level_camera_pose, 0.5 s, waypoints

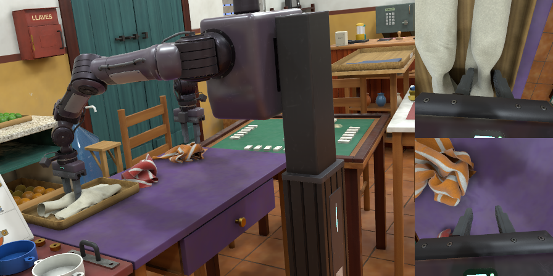R -106 439 1775, 0 100 0, 81 0 -58, 41. L -492 518 1494, -1 100 0, -81 -1 59, 36. Base. Camera 1341, -3 24 97, 99 11 0
R474610694500600500581500442041 L377630623499600500419499559036 B500500500

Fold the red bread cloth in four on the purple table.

L380617625500600501419499559036
